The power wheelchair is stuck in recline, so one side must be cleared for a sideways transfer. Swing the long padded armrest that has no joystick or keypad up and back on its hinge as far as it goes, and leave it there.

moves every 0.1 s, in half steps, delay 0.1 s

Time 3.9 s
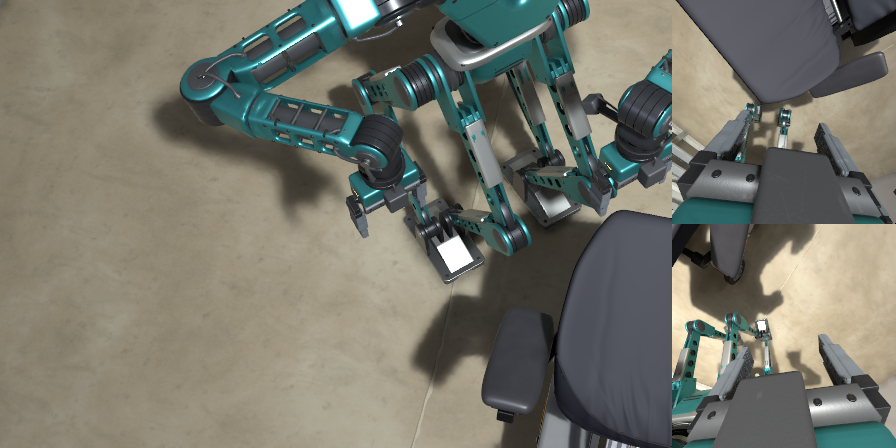C562 R471849439500600500412500453094e407805474 L562835435500600500412500452094e607788493

hold
R508514489496506499500
R520538472490518497500
R531562454481528489500
R534578440472534482500
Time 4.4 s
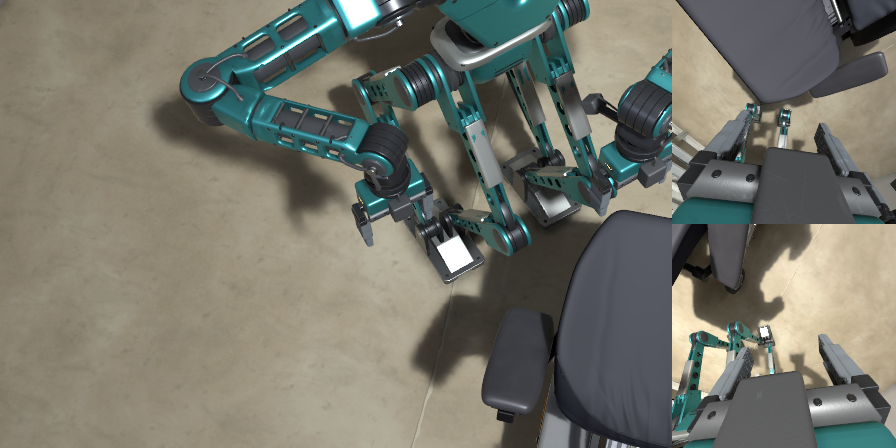C562 R474855435502600495408499461094e408803473 L562835435500600500412500452094e607788493

R533580436467532473500
R531578436464530465500
R527572439463526459500e489524523
R520562444466520455500
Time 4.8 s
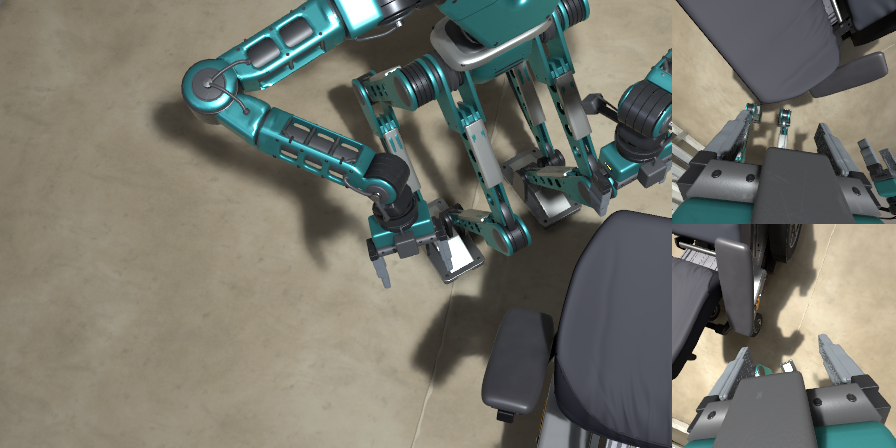C562 R481872421518593469402513482094e408801471 L561835435500600500412500452094e607788493

R517556448467514449500
R517554452467510445500
R514550457469506445500
R511542465473502448500
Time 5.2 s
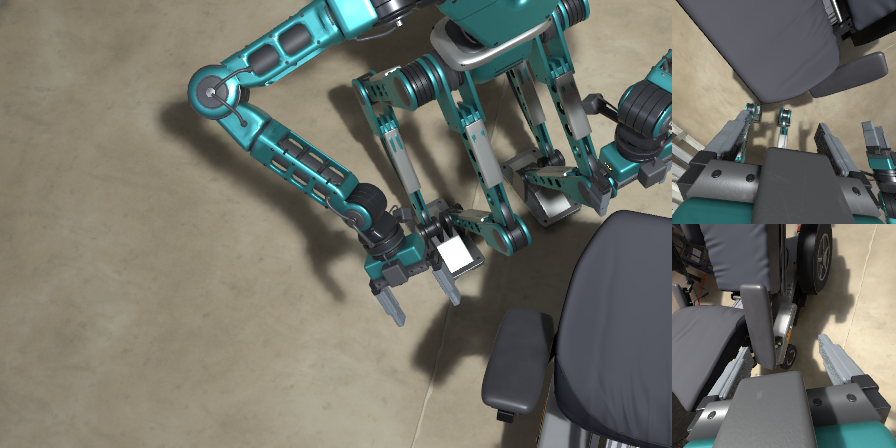C562 R484885410545571446412545485094e407815482 L562835435500600500412500452094e607788493

R508536471478500453500
R507532475482500455500
R505528476484498457500
R505526478486496458500
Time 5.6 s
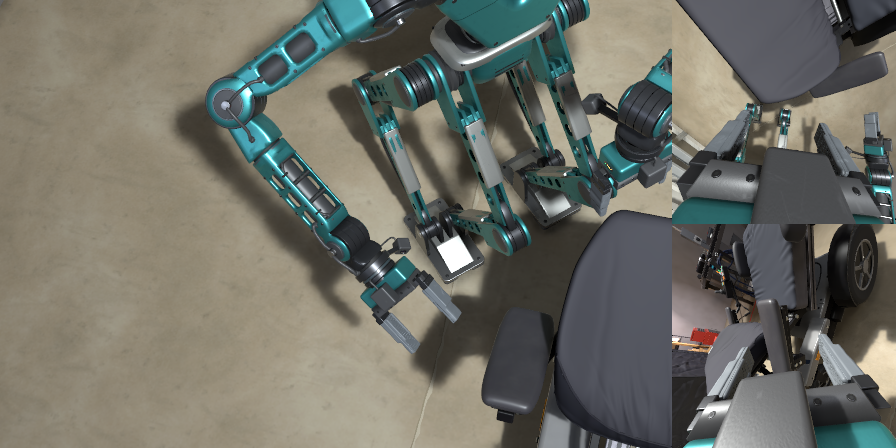C562 R486893404565541436432569476094e410829487 L562835435500600500412500452094e607788493

R505524478488494458500
R505524480490492458500
R504520486491492464500
R505514493493494475500
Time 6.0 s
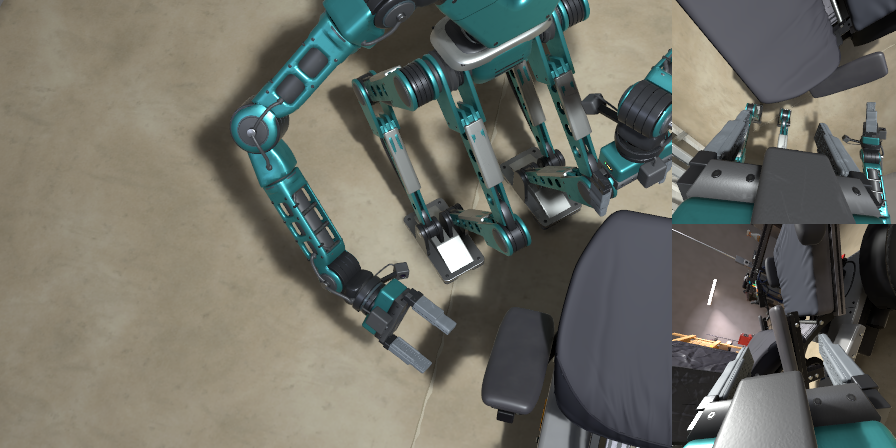C562 R487898400577513438458584466094e419838480 L562835435500600500412500452094e607788493

R503508496498496486500
hold
hold
R505500497500500500490
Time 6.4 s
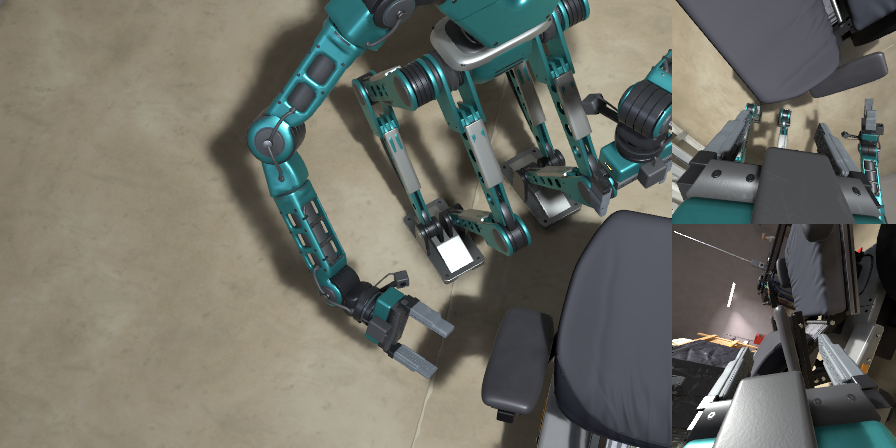C562 R488900399579504439467587463094e425843478 L562835435500600500412500452094e607788493

R525502481
R547502464500500500477
R561502452
R565504450500502500477
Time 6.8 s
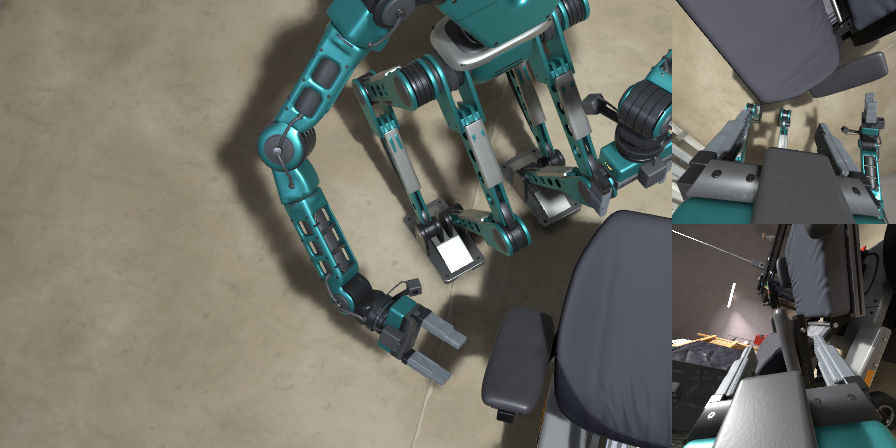C562 R495900393580504440467587463077e429845476 L562835435500600500412500452094e607788493

R561504454
R552502461500500502460
R534502472500500502460
R523502483500500500460
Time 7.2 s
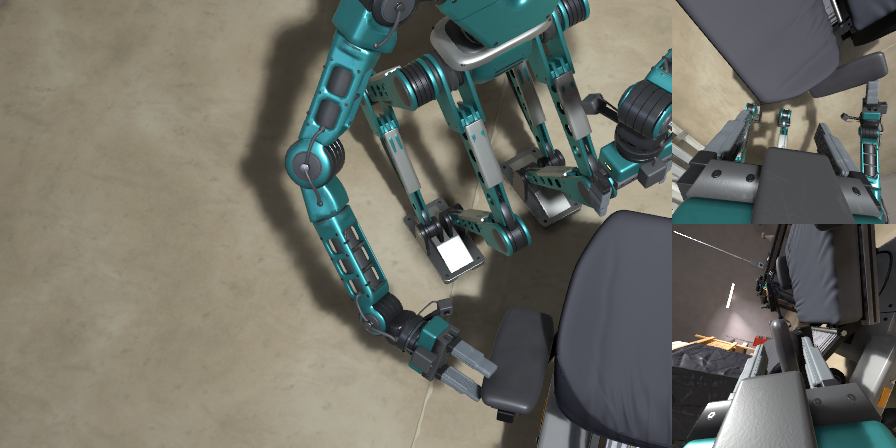C562 R507901384579504439467587463046e440850469 L561835435500600500412500452094e607788493

R511500491500500500460
R506500497
hold
R507500495
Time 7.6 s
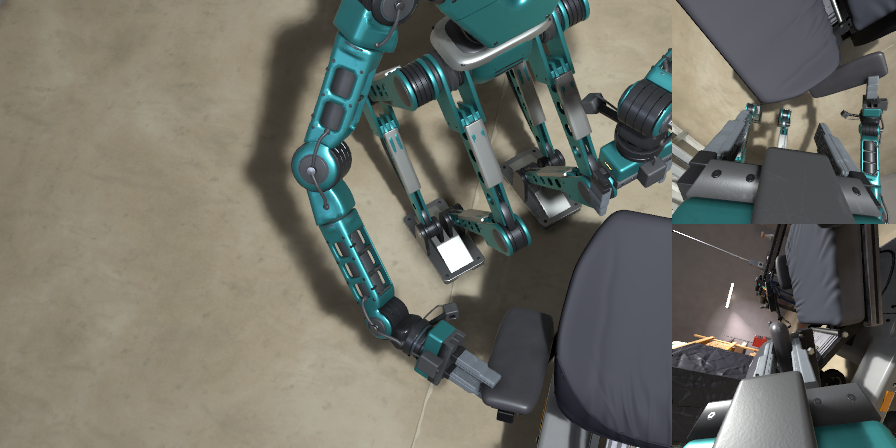C562 R509901383579504439467587463024e443850467 L561835435500600500412500452094e607788493

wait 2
R510486503494500501500
R512472514485500504500
R516450530477500505500
R522432545469498506500
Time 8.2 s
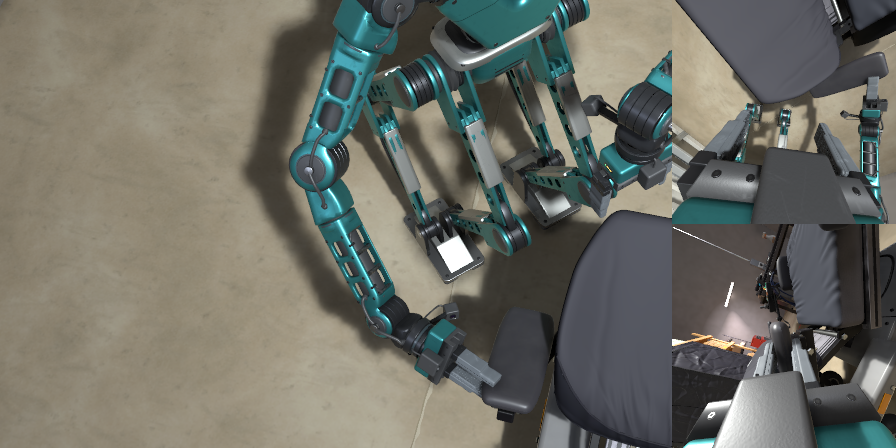C562 R509900383579504438464584460024e441850468 L561836435500600500412500452094e607788493

R524428558465496505500
R527428566463496505500
R530432575461496507500
R530436579461494507500
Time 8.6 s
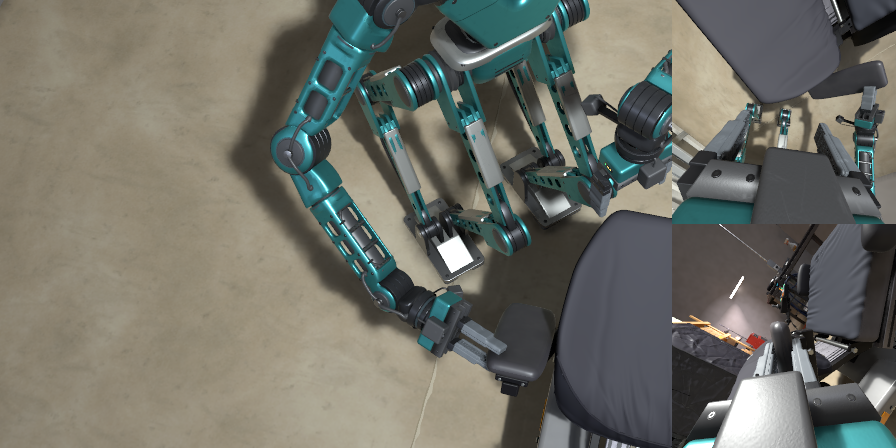C562 R512888393578495438458569441024e433850478 L561835435500600500412500452094e607788493

R531444583463494507500
R533450585463494507500
R534458589463494507500
R534464591463496507500e500516561
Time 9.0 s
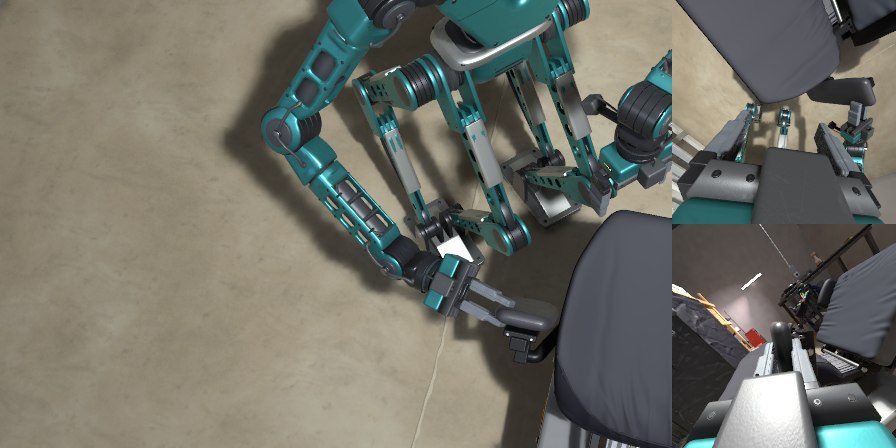C562 R516877408580485442453545424024e429852490 L561835435500600500412500452094e607788493

R536472594463496507500
R536480594463494507500
R535488596462494509500
R535496596464496509500
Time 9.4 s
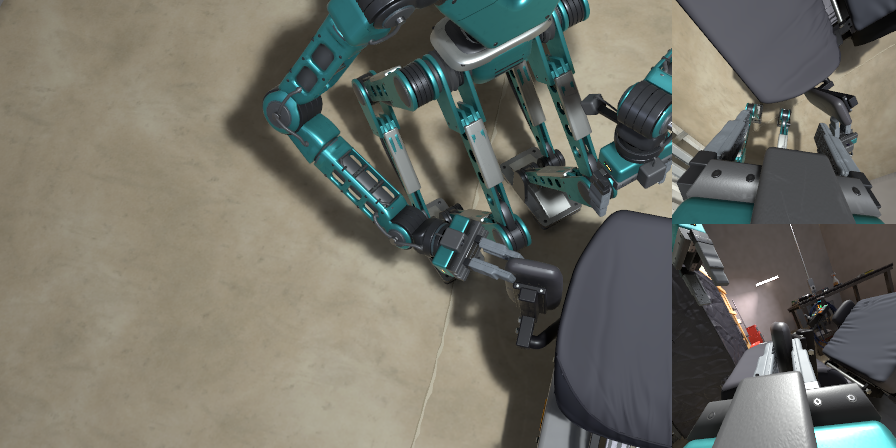C562 R521871425582475448451518414024e429855502 L561835435500600500412500452094e607788493

R535504596464496509500
R536512594464496509500
R534520591466496512500
R534526589466496512500
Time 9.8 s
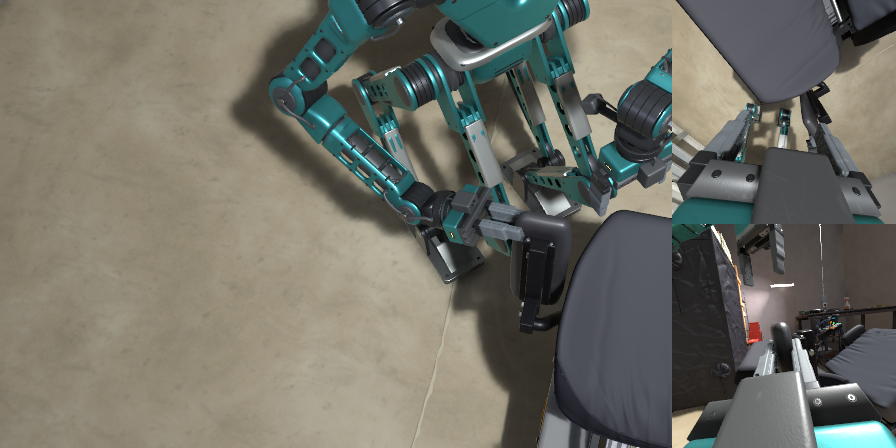C562 R527871444584468457451489413024e431857512 L561835435500600500412500452094e607788493

R532534587466496512500
R531540581466496512500
R529542571470498512500
R524540558476498511500
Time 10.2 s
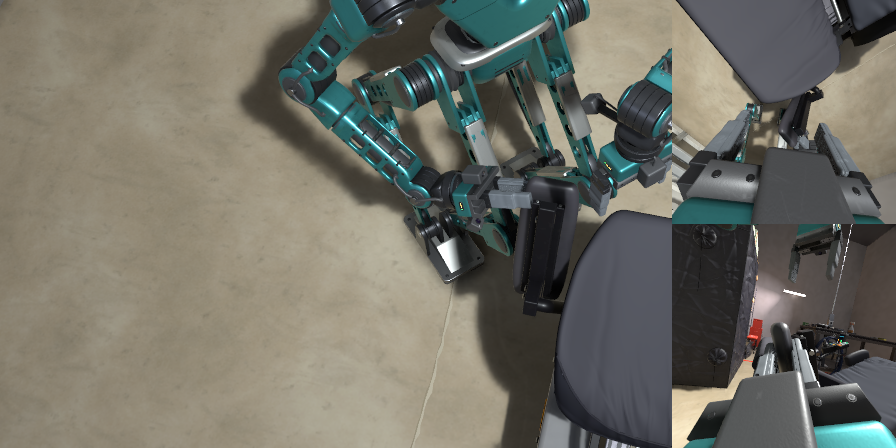C562 R532877461587464467454461420024e436858519 L561835435500600500412500452094e607788493

R520534543483498510500
R516530532487498506500
R513524522491498505500
R512518514495498505500
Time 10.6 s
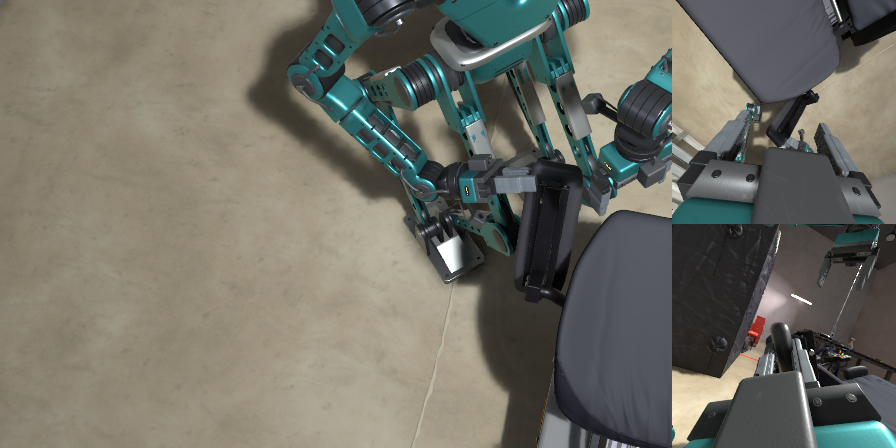C562 R535883471589464474457446428024e439860523 L561835435500600500412500452094e607788493

R511514510
hold
hold
R505508505502498502510
R502502502500500500514
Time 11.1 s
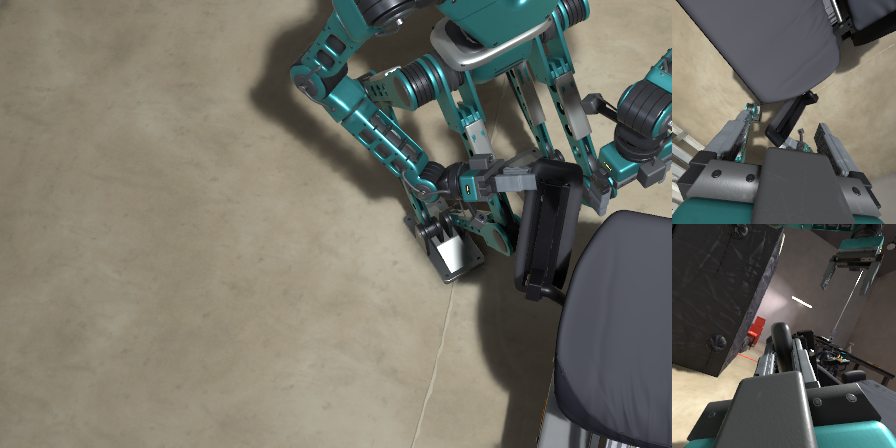C562 R535884472589463475457443430024e440860523 L561835435500600500412500452094e607788493

R500500500
hold
hold
R496500497500500500513
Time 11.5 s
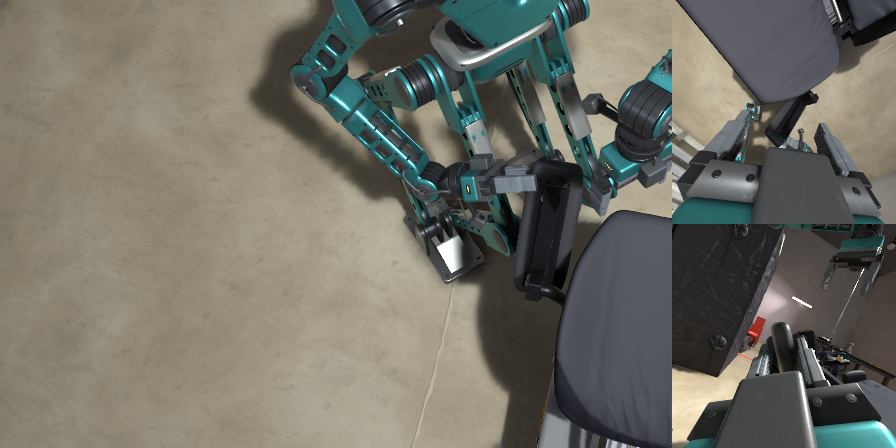C562 R535884472589463475457443430037e440860523 L562835435500600500412500452094e607789493

R479506491
R459514486500500500518
R440524480
R427530474500500500535
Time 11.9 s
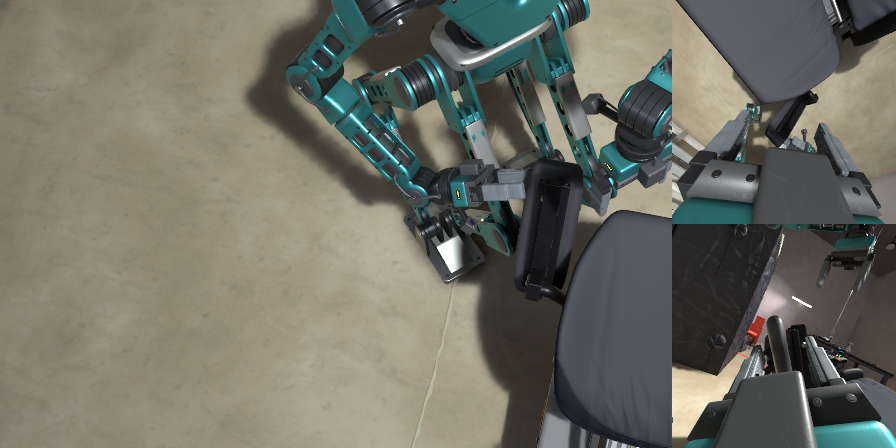C562 R529886470589463475457443430063e438859522 L562835435500600500412500452094e607788493

R416532468
R410532467
R414532468
R421530471
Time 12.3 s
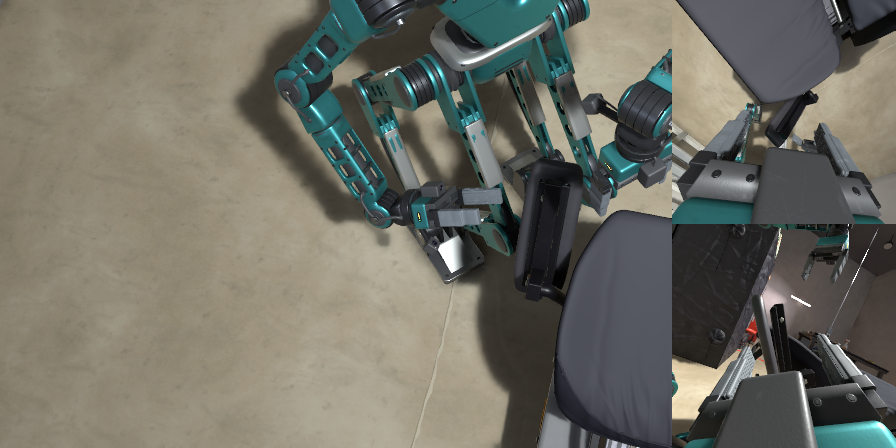C562 R510893463589463475457443430094e433857517 L562835435500600500412500452094e607788493

R440522478
R460514484
R481508491
R494504497
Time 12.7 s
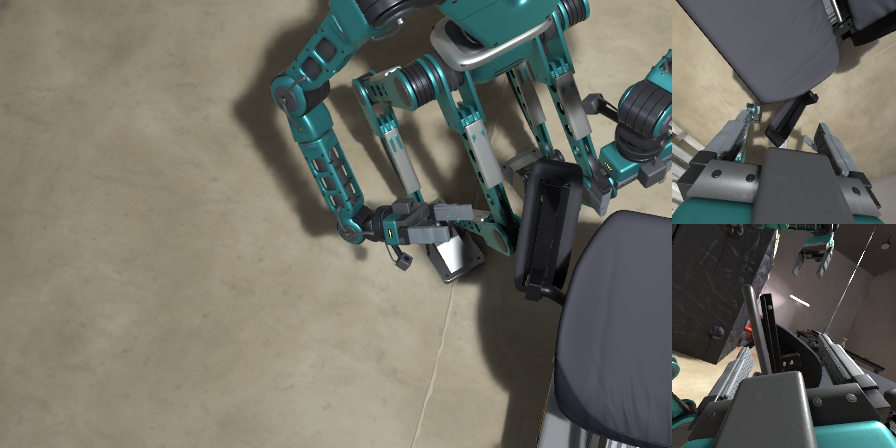C562 R498897459589463475457443430094e432857511 L562835435500600500412500452094e607788493

hold
hold
hold
hold
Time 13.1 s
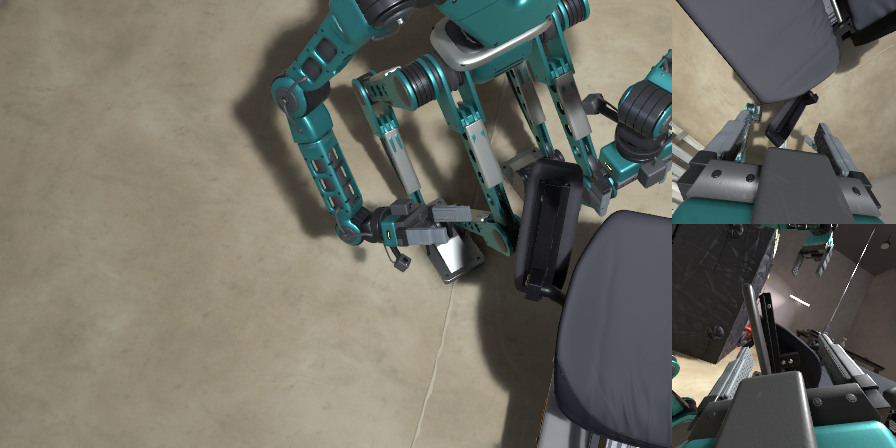C562 R498897459589463475457443430094e432857511 L562835435500600500412500452094e607788493

hold
hold
hold
hold
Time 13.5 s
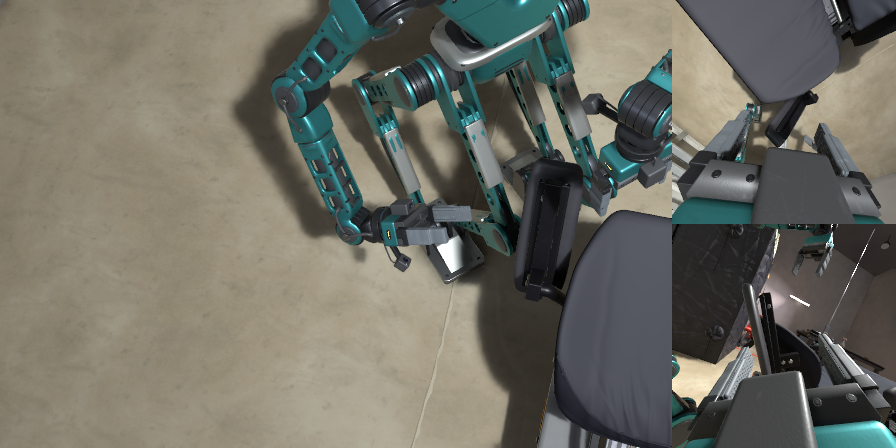C562 R498897459589463475457443430094e432857511 L562835435500600500412500452094e607788493

done
